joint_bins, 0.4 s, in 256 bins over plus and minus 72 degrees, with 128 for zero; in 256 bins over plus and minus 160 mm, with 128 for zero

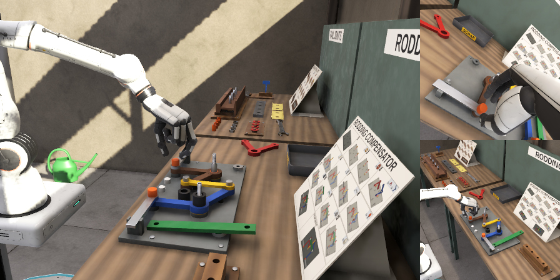R joints -21 -13 123 -35 42 27, 532 141 952, 1 -1 -100, 100 -4 1, 38, tips 21 37 177, 34 96 178, 8 96 178, -14 57 93, -31 56 84. Torso joints 378. Base. Camera 796 -899 1341, -13 94 -31, 99 15 2

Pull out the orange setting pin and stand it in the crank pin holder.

128 128 128 128 128 129 70 128 128 128 128 128 128 128 128 128 128 128 129 128 128 128 128 128 128 128
